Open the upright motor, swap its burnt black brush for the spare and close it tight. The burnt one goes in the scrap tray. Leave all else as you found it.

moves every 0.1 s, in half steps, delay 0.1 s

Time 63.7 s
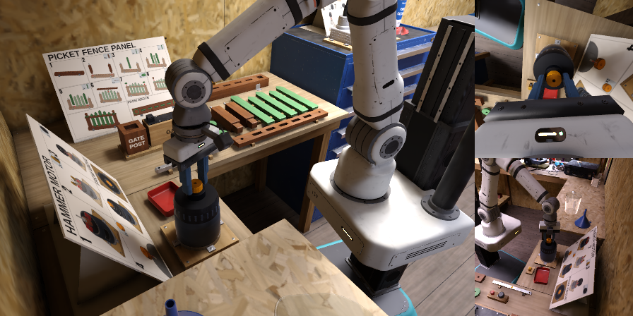C536 R481617380500600500430500428036e558515410

R500500500501620498500
R500500500499620497500
R500500500500620500500
R502498501500620500500
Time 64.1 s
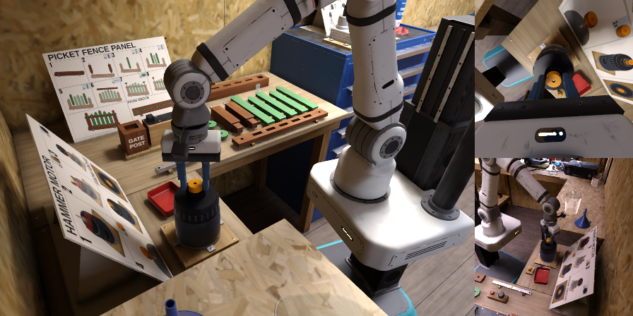C536 R481618380500600500400500510036e557516410

R500498500500620500500
R500500500500620500500
R500500500500620500500
R500500500500620500500
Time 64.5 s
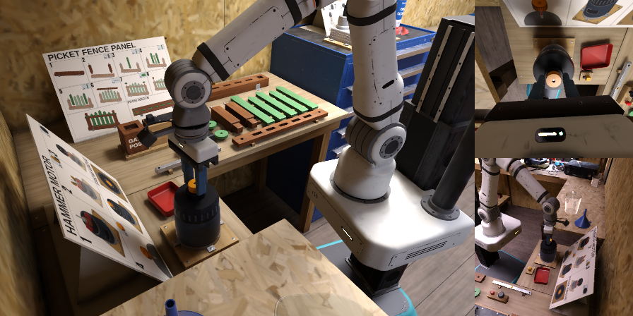C536 R481617380500600500445500584036e557515410

R500500500500620500500
R500500500500620500500
R500498500498622499500
R500500500498622499500
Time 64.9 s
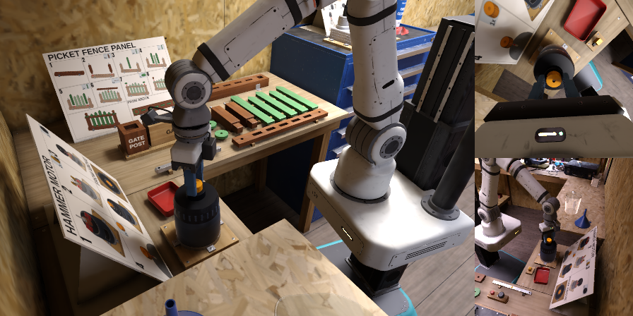C536 R481617380500600500532500595036e557515410

R500500500500620500500
R502500501500620500500
R502498501500620500500
R500500500500620500500
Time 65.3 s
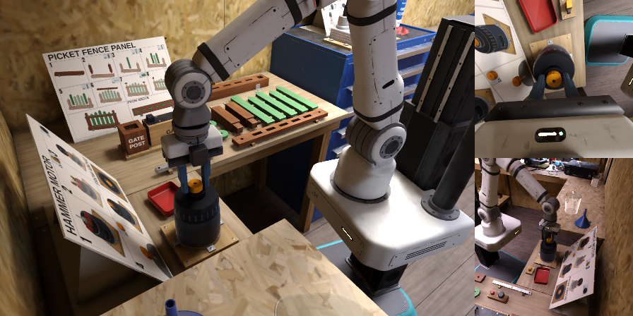C536 R481617380500600500594500534036e557515410

R498500499500620500500
R500500500500612500464
R500498500500570500500
R500498500500526500500
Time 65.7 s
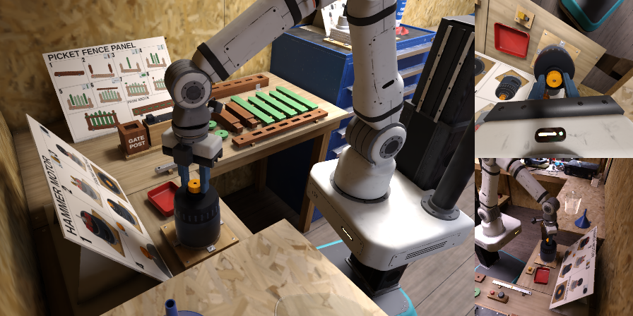C536 R481617380500600500589500454032e557515410

R500500500
hold
hold
R500498500500450500500
R500498500500400500500
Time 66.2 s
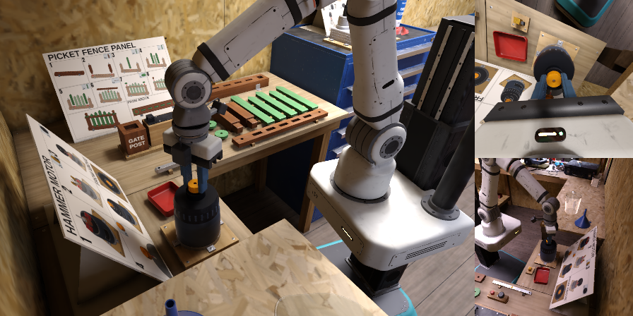C536 R481617380500600500586500449028e557515410

R500498500500380500500
R500498500500380500500
R500498500500380500500
R500498500500380500500
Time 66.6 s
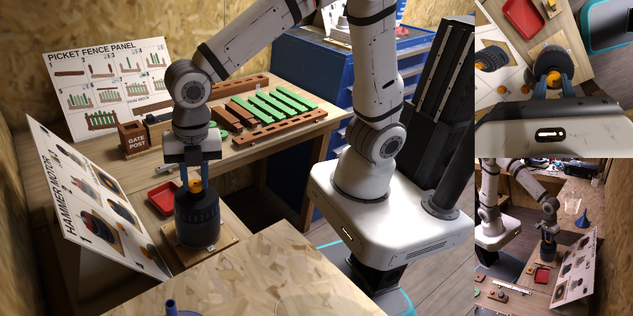C536 R481617380500600500599500517028e557515410

R500496500500380500500
R500496500500380500500
R500496500500378500500
R500496500500378500500
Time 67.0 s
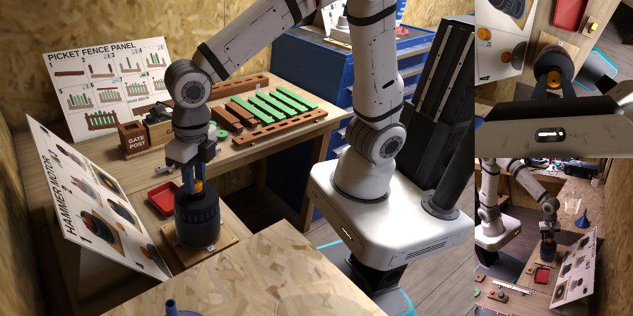C536 R481617380500600500539500592028e557515410

R500496500500380500500
R500496500500380500500
R500494500500380500500
R500494500500380500500
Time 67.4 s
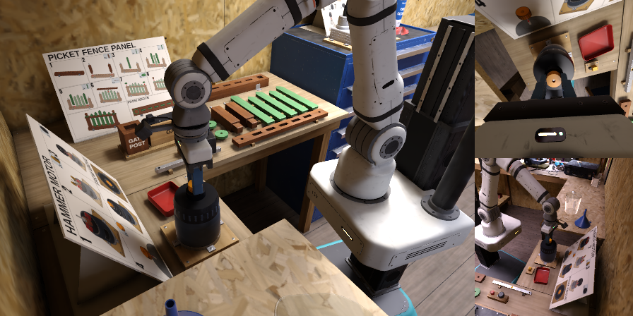C536 R481617380500600500452500588028e557515410

R500494500500380500500
R500494500500380500500
R500494500500380500500
R500494500500380500500
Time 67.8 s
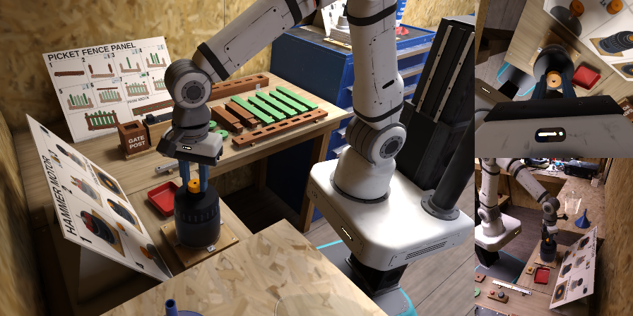C536 R481617380500600500401500517028e557515410

R500492500500378500500
R500492500500378500500
R500492500500380500500
R500492500500388500500
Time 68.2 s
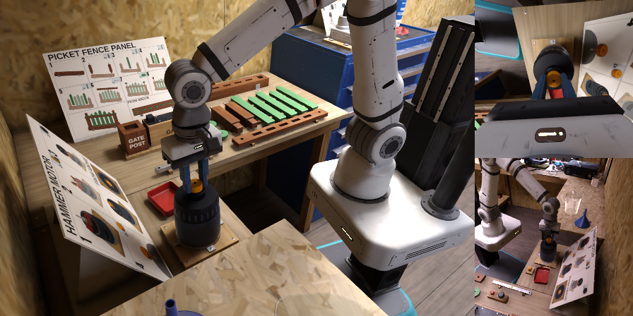C536 R481617380500600500426500433028e558515410

R500492500500430500500
R500492500500474500500
hold
hold
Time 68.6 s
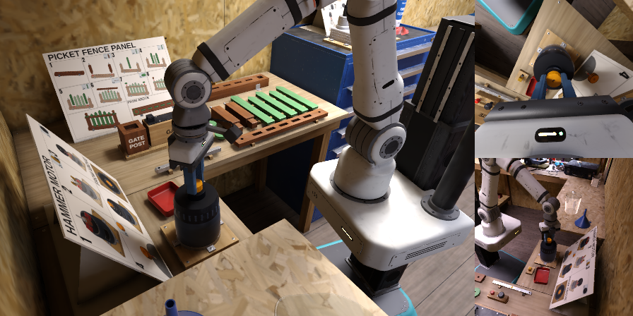C536 R481617380500600500470500404028e557515410

R500492500500500500510
R500492500499500502508
hold
hold
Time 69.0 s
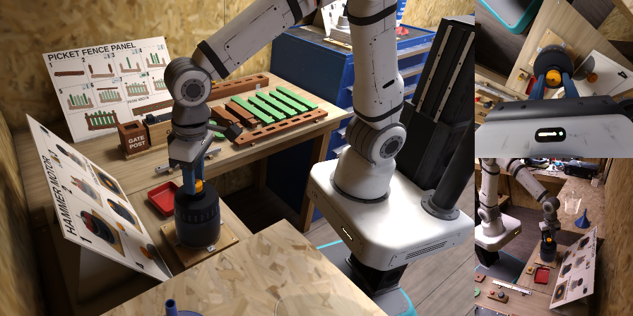C536 R481616380499600500471500404038e558515410

R500502500501510498500
R500504500499550497500
R500508500498594499500
R502506501500616500500
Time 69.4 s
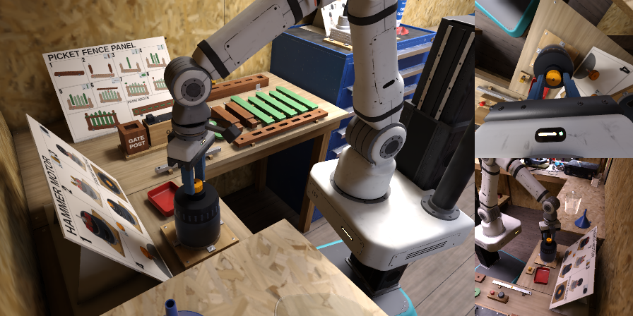C536 R481616380500600500456500410036e558515410

R502502501500620500500
R500498500500620500500
R500498500501620498500
R500500500501620498500
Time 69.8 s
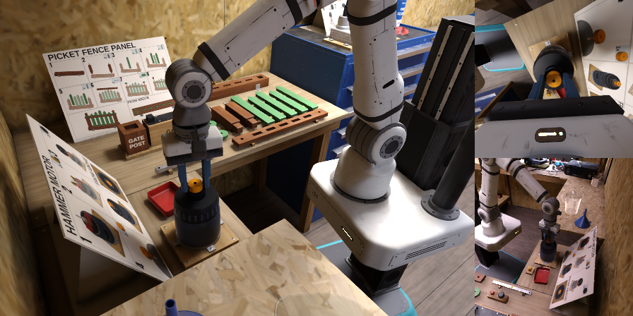C536 R481617380500600500403499476036e558515410

R500500500500620500500
R500500500500620500500
R500500500500620500500
R500500500500620500500
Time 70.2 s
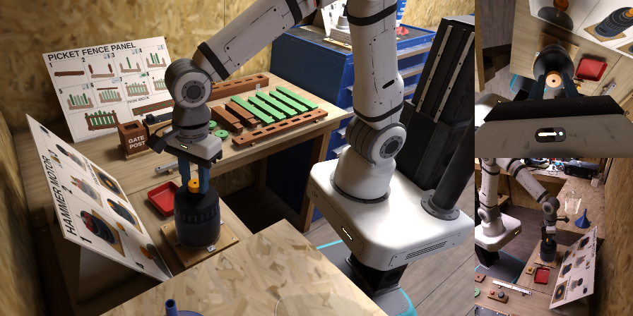C536 R481617380500600500414500552036e557515410

R502500501500622500500
R502498501498622499500
R500498500498620499500
R500500500500620500500
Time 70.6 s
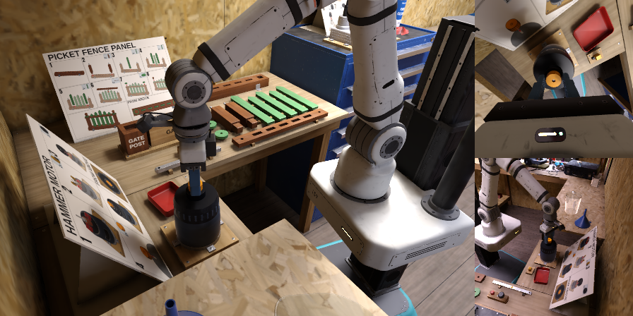C536 R481617380500600500499500600036e558515410

R500500500500620500500
R500500500500620500500
R500500500500620500500
R500500500500620500500
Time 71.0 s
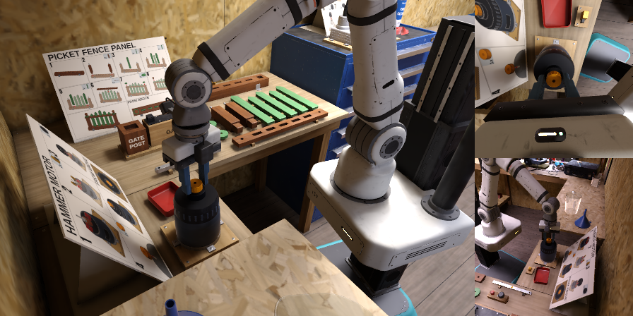C536 R481617380500600500578500563036e557515410

R500498500498620499500
R500498500498620499500
R500500500500612500464
R500500500500570500500
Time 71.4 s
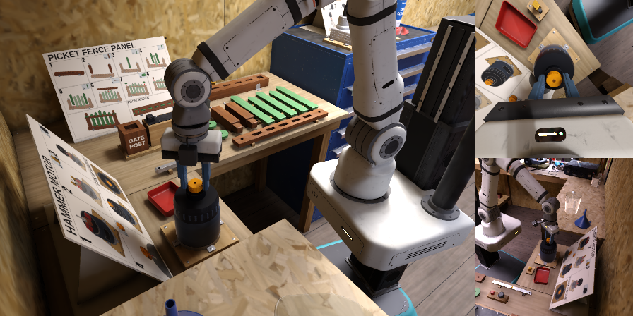C536 R481617380500600500598500479036e557515410

R500500500500526500500
hold
hold
hold
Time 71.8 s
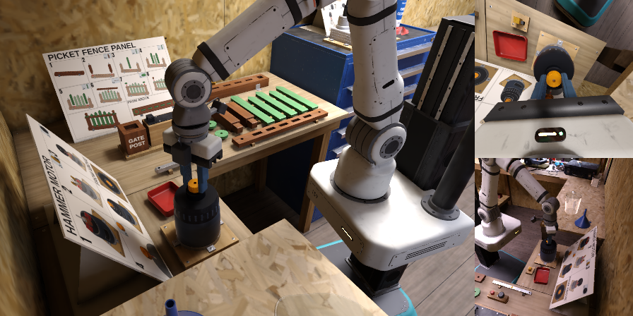C536 R481617380500600500586500449028e557515410

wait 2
R500500500500450500500
R500498500500400500500
R500498500500380500500
R500498500500380500500
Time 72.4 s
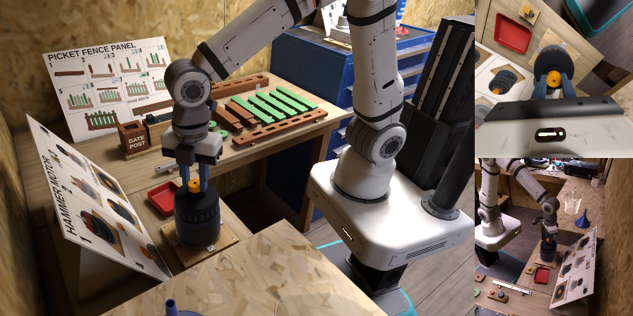C536 R481617380500600500599500483028e557515410

R500498500499380502500
R500498500499380502500
R500498500499380502500
R500496500499380502500
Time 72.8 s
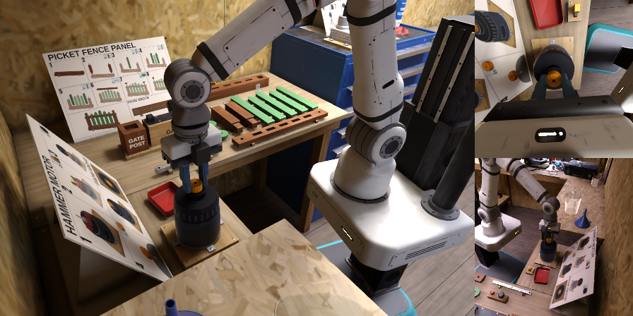C536 R481617380500600500575500567028e557515410

R500496500499380502500
R500496500499380502500
R500496500499380502500
R500496500499380502500
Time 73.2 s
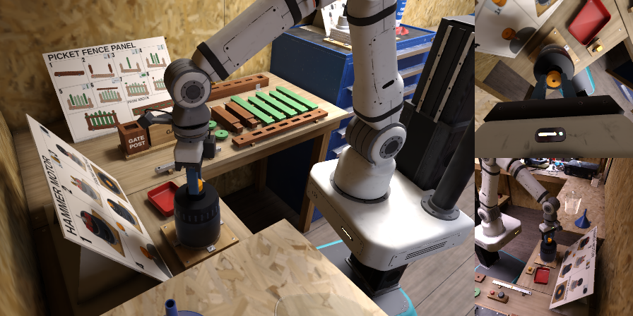C536 R481617380500600500495500600028e557515410

R500496500500378500500
R500494500500378500500
R500494500500380500500
R500494500500380500500
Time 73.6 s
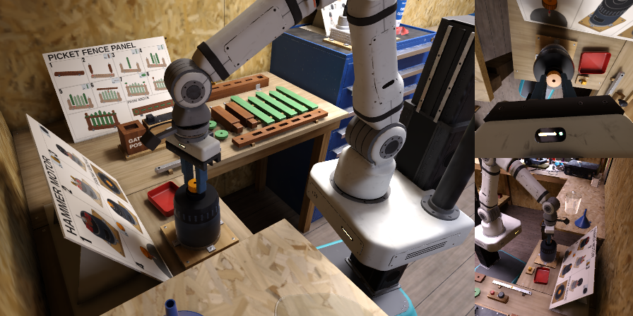C536 R481617380500600500418500558028e558515410

R500494500498380499500
R500494500500380500500
R500494500500380500500
R500492500500380500500
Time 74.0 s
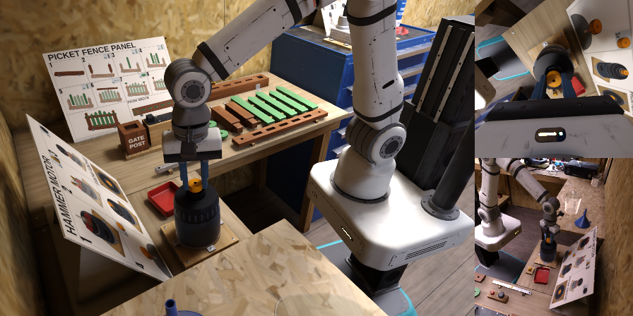C536 R481617380500600500404500472028e558515410

R500494500500380500500
R500500500500388500500
R502502501500428500500
hold
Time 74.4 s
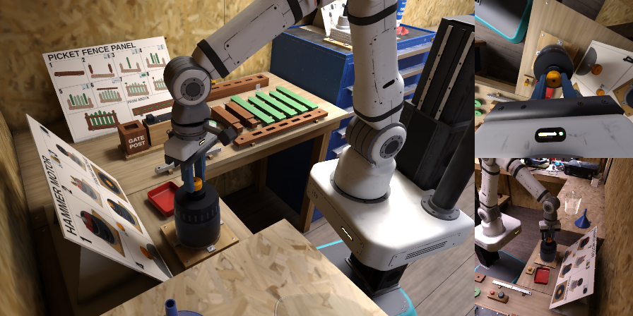C536 R481616380500600500459500409028e558515410

hold
hold
R500486500
R500474500
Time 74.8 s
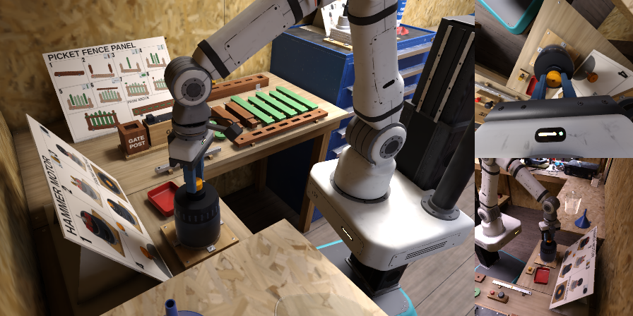C536 R481616380500600500470500405028e558515410

R500478500
hold
hold
hold
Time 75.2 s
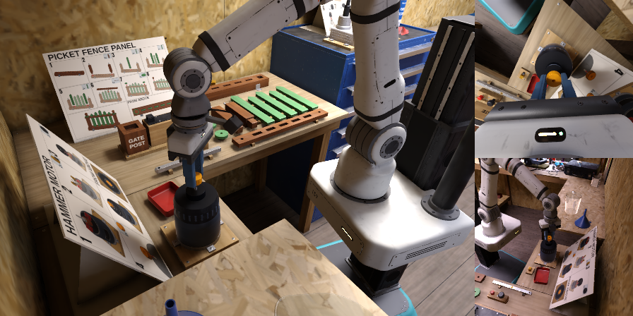C536 R481613380500600500470500405028e559515410

R496488521498516499500
R488478547498534499500
R478484579500556500500
R471500601502574501500
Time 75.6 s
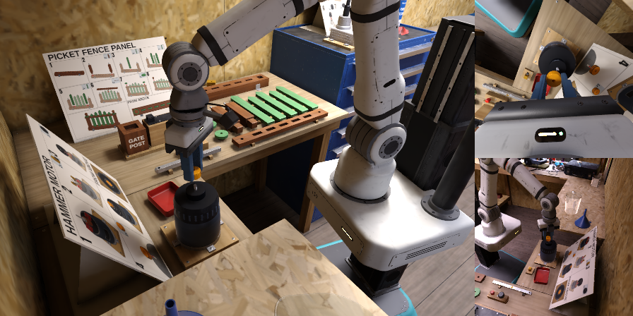C536 R479610385500600499459500409028e560514412

R469518612500584500500
R471534613500584500500
R472552607503582499500
R473568598503580499500
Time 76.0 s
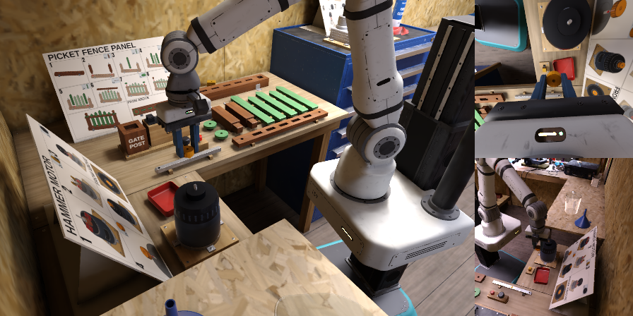C536 R473613408500600499415499447028e557515419

R476586583503576499500
R481598569502572501500
R486608550502568501500
R491610535500562500500
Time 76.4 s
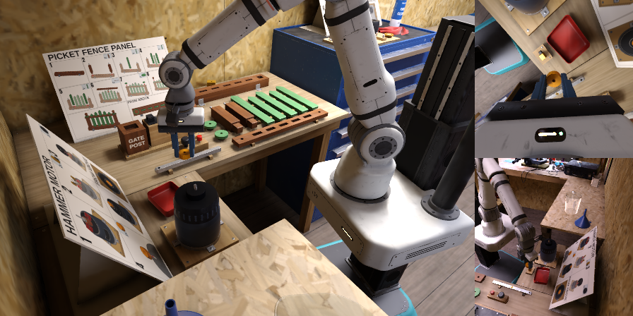C536 R468631426500600500400500502028e545520424

R494596520500548500500
R499576509502532501500
R502554501502516501500
R501536498500506500500
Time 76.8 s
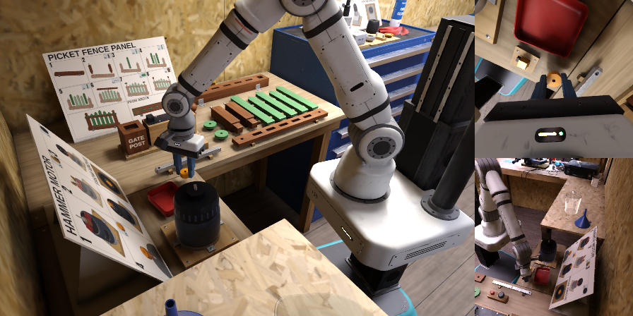C536 R467651431500600500407500538028e533527427

R500518500
hold
hold
R500504500500500500516
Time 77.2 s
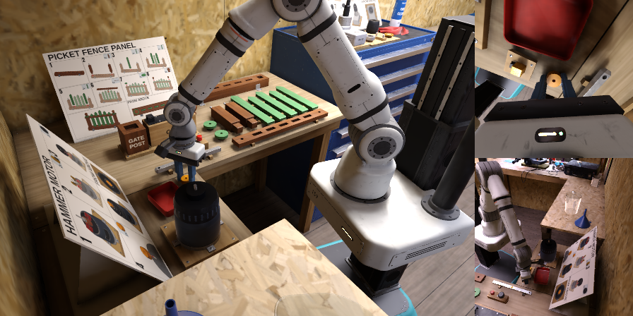C536 R467656431500600500409500541028e530529427

hold
hold
hold
hold
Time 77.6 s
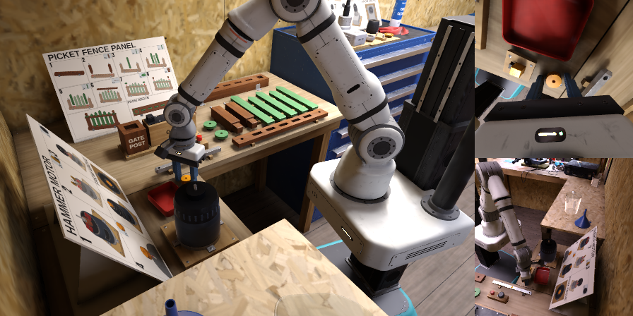C536 R467657431500600500409500541044e530530427

hold
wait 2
R500474500
R502448497500500500516
R510422485501506506500
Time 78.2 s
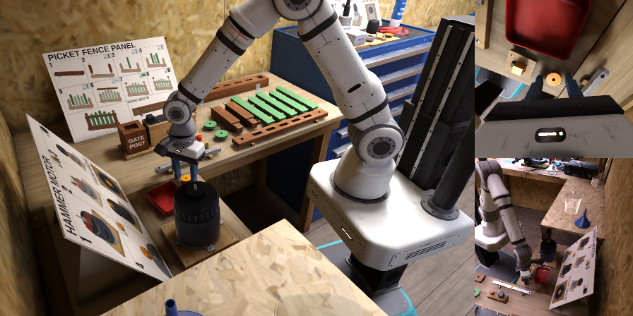C536 R467653431500600500409500541044e531529427

R515408467499514512500
R525404445497528522500
R532408430492540531500
R537416419488544533500
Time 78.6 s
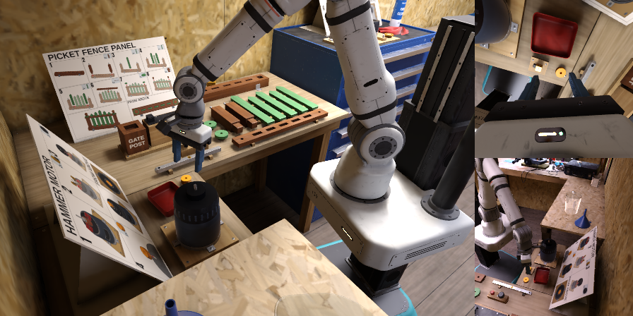C536 R471634422487599500417489554060e547519423

R537424412483542532500
R538432403475538531500
R539438398468534529500
R535452393465532527500
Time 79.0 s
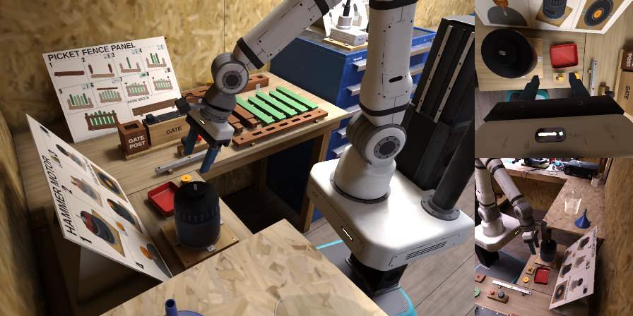C536 R479618402463592493441482579060e573511420

R528470393462528525500
R509494417463524519500
R497514447471520512500
R492516473482512505500
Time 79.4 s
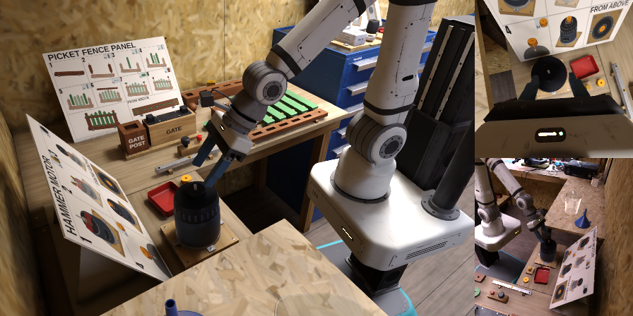C536 R483613383445581480460496592060e585509421

hold
hold
hold
hold
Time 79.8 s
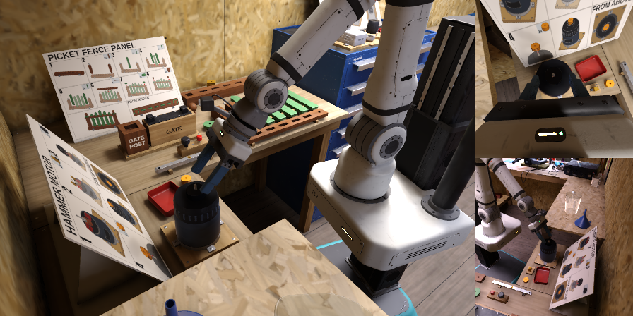C536 R483614381443579478464500593060e583509420

hold
R493514496500500500492
R486526493
R484528492
R489522495
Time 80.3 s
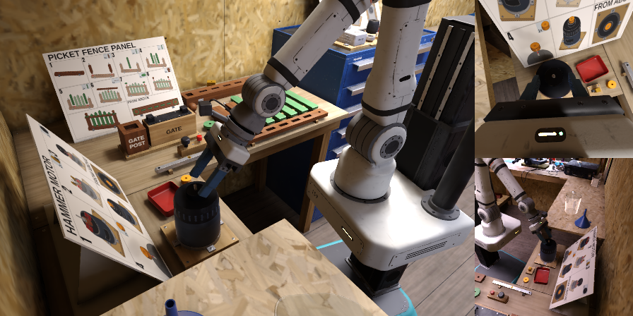C536 R481617380444580478464500593053e580510418

R497512498
R498504499
hold
R500500500500500500460
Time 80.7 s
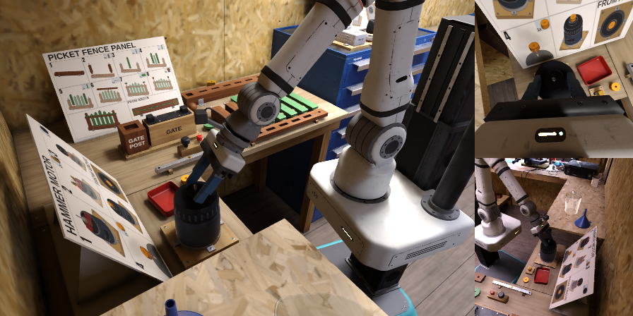C536 R480620379443579478464500593052e576510417

R500500500500500500460
R500500500500500500460
R500500500500500500460
R500500500500500500490
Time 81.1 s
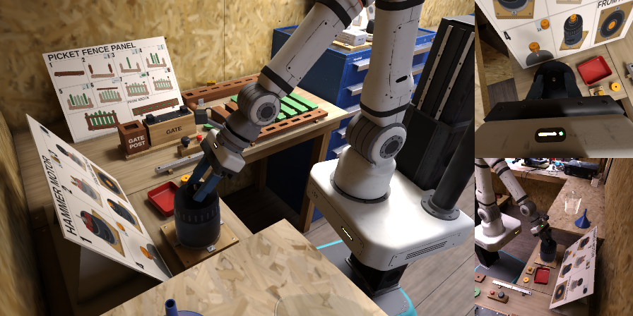C536 R480620379443579478464500593041e576510417

R500500500500500500490
R500500500500500500490
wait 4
R500476500
R500450500
R502430501
R500426500
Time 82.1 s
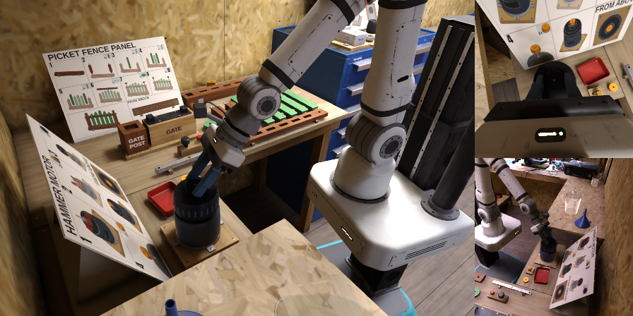C536 R480615379444580478464500593041e579510418

R500434500
R500446500
R498470499
R498490499
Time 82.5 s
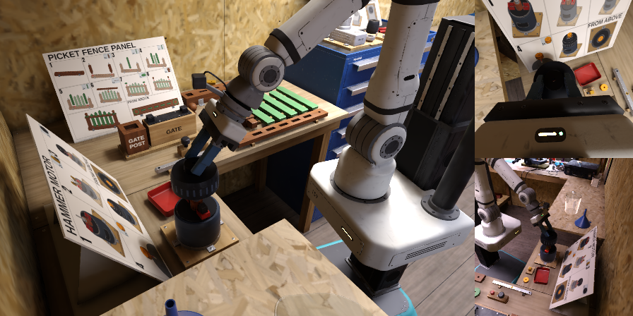C536 R480602379444580478464500593041e588509422

hold
hold
R518494476500494500500
R539492449500484500500
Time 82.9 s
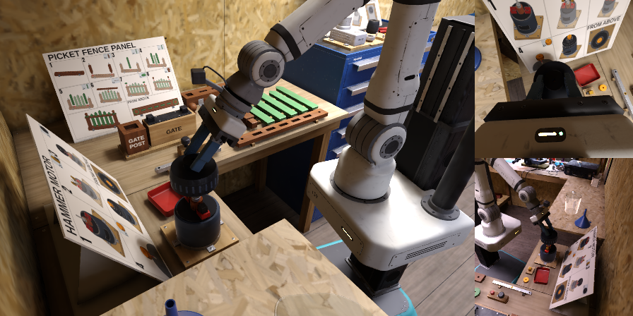C536 R479600379443579478464500593041e588509422

R562494421500476500500
R574498403500470500500
R582502391500466500500
R586508389498464499500
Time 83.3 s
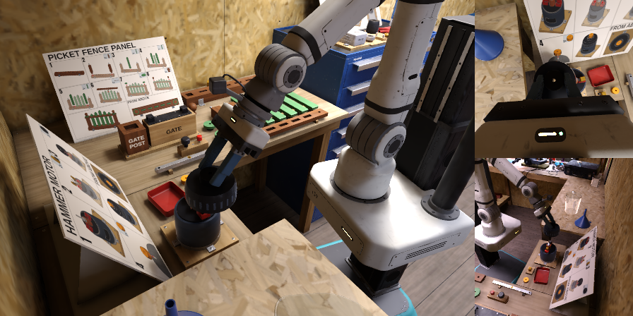C536 R491599364447580470449499586041e592509424

R586512389498464499500
R584518392498466499500
R573526409498472499500
R555532431498478499500
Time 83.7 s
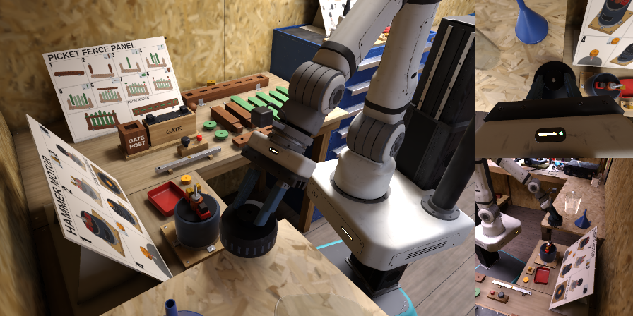C536 R509602341457580458429499571041e591509423

R530536462500486500500
R511534488
R501522498
hold
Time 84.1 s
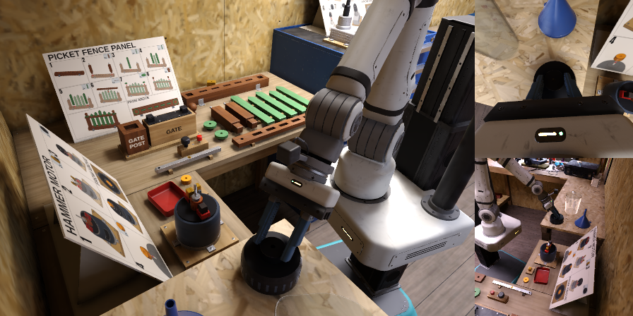C536 R516609331462580453422499563041e587509418

hold
R499506502500500500517
hold
hold
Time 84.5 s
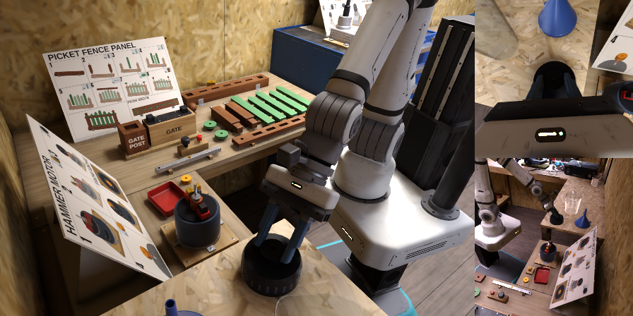C536 R516610331461579453422500563044e586509418

hold
hold
hold
R507478507
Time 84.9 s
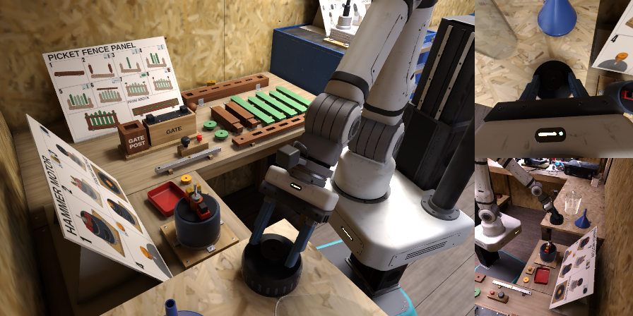C536 R516610331461579453422500563058e586509418

R511458519501504498472
R495456540500516493500
R471472555498532484500
R455492561498550470500
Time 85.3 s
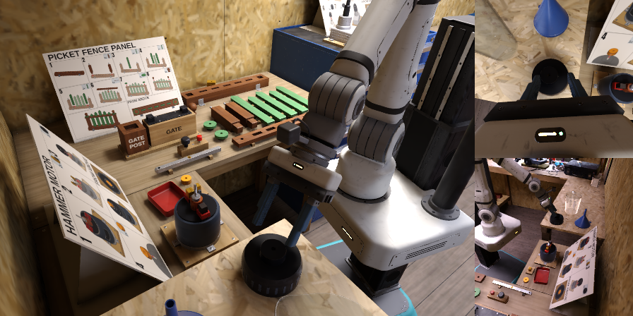C536 R516603337461581456428503569051e591509423

R451506563498566460500
R446516563497576457500
R446520563499580458500
R447524561501582460500
